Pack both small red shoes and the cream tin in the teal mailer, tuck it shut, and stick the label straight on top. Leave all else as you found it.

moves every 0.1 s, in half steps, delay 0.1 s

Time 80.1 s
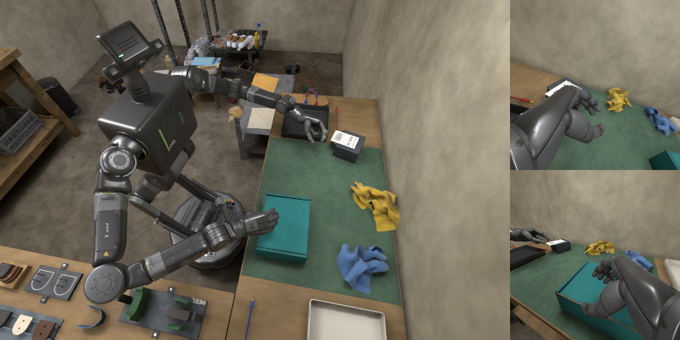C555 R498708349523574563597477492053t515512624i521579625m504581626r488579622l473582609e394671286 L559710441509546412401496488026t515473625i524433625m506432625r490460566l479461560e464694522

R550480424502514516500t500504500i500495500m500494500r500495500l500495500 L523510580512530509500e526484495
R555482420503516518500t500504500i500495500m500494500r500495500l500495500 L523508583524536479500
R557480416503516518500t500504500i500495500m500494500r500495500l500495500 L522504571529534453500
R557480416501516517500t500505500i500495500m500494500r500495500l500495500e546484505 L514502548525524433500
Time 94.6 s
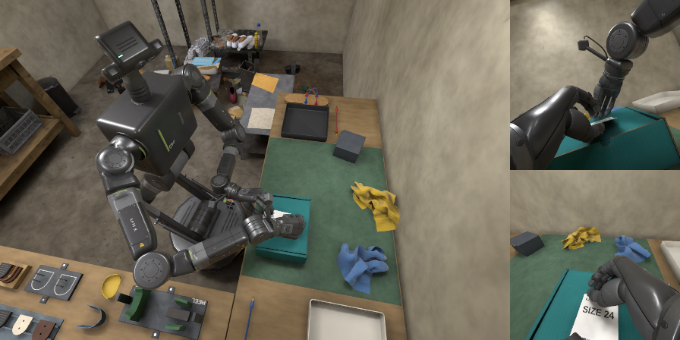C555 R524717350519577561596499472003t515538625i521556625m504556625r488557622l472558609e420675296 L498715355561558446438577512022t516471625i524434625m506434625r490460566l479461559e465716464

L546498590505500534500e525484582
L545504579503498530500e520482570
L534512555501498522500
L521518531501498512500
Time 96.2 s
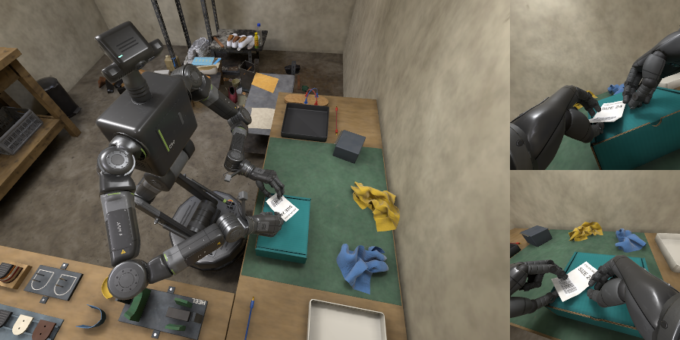C555 R503718355518577561596499473003t515538625i521556625m504556625r487556621l472559609e405677291 L508719374545573448421559514019t516469623i524434625m506434625r490460566l479461559e469713481

R538506527 Lt496510502
R556504508e548500516
R562502496r499504502e547494515 Lt496511502
R561502491r499505503e545494516
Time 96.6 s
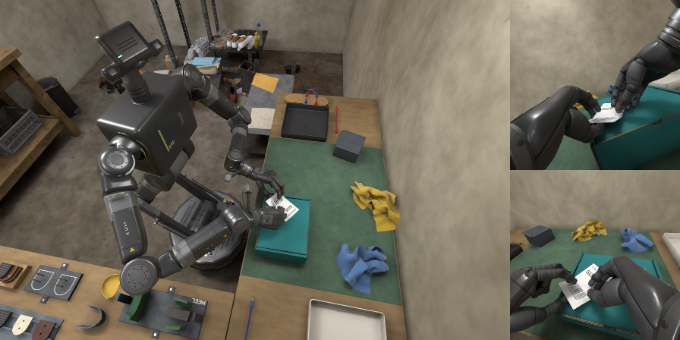C555 R511718359517577562596500473003t515538625i521556625m504556625r488552620l474557609e414678294 L508719374545573448421559514020t516469624i524434625m506434625r490460566l479461559e469713481

R560502490r499506503l497503501e543496517 Lt496511502
R557504489r499507503e541496517
R551504491r499508503 Lt496512502
R538504494r499508503l497503501
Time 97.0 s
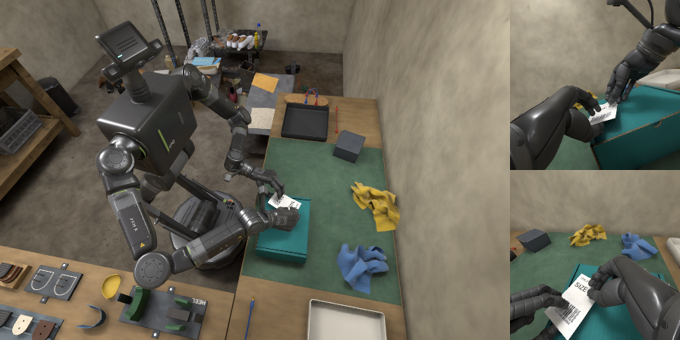C555 R522717357517577562596500473003t515538625i521556625m504556625r488552620l474557609e422677297 L508719374545573448421559514020t516470624i524434625m506434625r490460566l479461559e469713481

Rr499509503 Lt495513501
R506506498
Rr499508503 Lt495513501
Rr499508503l497503500 Lt495514501
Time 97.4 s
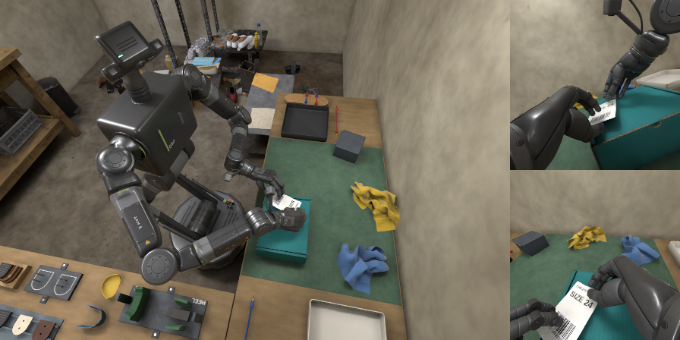C555 R526717357517577562596500473003t515538625i521556625m504556625r488555621l473558609e424677298 L508719374545573448421559514021t516470624i524434625m506434625r490460566l479461559e469713481

Lt495514502
R502504499t500497500i500502500m500502500r499511503l497505500 L500508503t494518501i500497500m500496500
R502490499t500492500i500508500m500508500r500513502l498510500 L500498503t494525500i500491500m500491500
R500470497t500487500i500513500m500513500r500520502l499517500 L500488503t495532499i500487500m500487500
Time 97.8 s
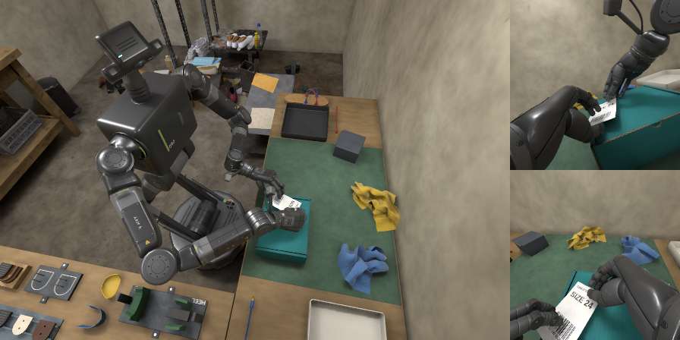C555 R526717357517577562596500473006t515536625i521557625m504557625r488558622l472561609e424676298 L508719374545573448421559514024t515472624i524433625m506432625r490460566l479461559e470713481

R496448485t500484500i500516500m500513500r501520499l500515500 L500472503t495532498
R489436466t500484500i500516500m500514500r500512498l501513500 L498460507t497527498
R477448440m500511500l501506500 L493450518
R471460419l501503500 L491444532t500504499
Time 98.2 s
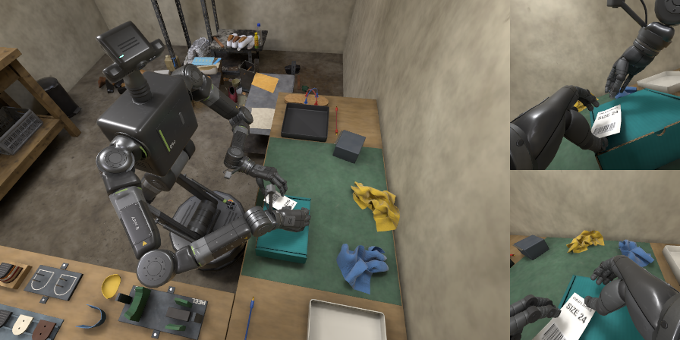C555 R525707352517577562596500473042t515518625i521577625m504574625r488580622l472580609e420671294 L508712375545573449420559514068t511504623i524421625m506421625r490460566l479461559e472711481

R467468407 L488446544t501499500
R467468407r500499500e448472472 L487448552t502494501
R468468409e451472475 L489456551t502490501
R468470409e454476479 L491464544t503486500
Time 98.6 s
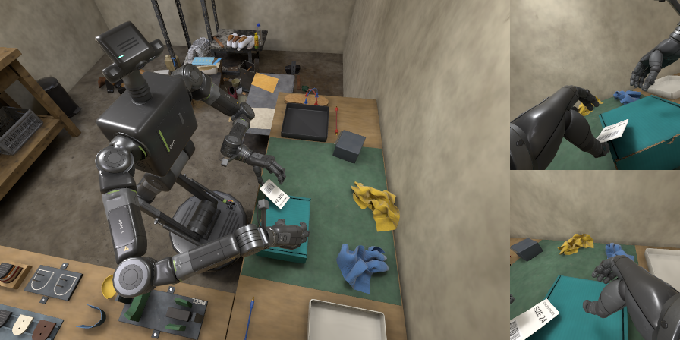C555 R518701332517577562596500473050t515515625i521579625m504579625r488580621l472582609e409666288 L506702384545573449420559514066t512502623i524421625m506421625r490460566l479461559e474708488

R469472410 L493472533t503486500
R471474419 L494480522t502490500
R478480439 L497490512t501493500
R485484457 Lt501495500
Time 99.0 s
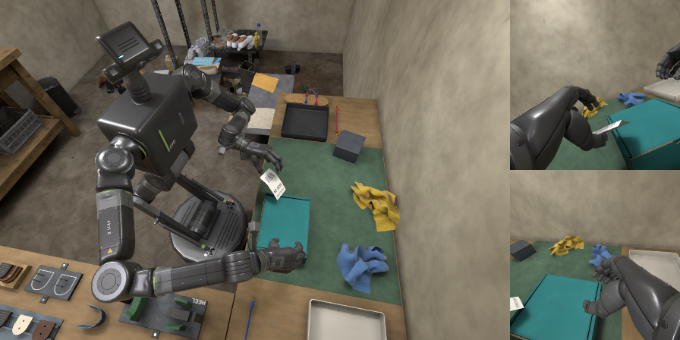C555 R512696314517577562596500473050t515515625i521580625m504579625r488580621l472582609e402663285 L505697390545573449421559514051t515487623i524421625m506421625r490460566l479461559e474706491

R493490480 L500498503
hold
hold
Lt499500501
